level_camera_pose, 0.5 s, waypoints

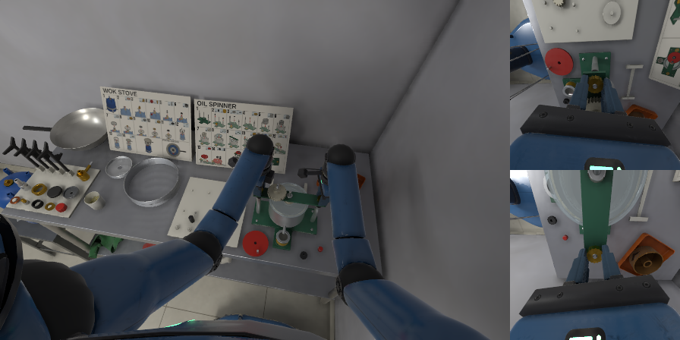R 231 757 426, 0 100 0, -3 0 100, 27. L 15 758 464, 0 100 0, 39 0 92, 27. Base. Camera 951, 0 81 58, 100 0 0
R558689357500600500497500600027 L504689366500600500539500592027 B500500500

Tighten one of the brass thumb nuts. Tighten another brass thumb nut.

R558689357500600500588500547000 L504690366500600500600500506000
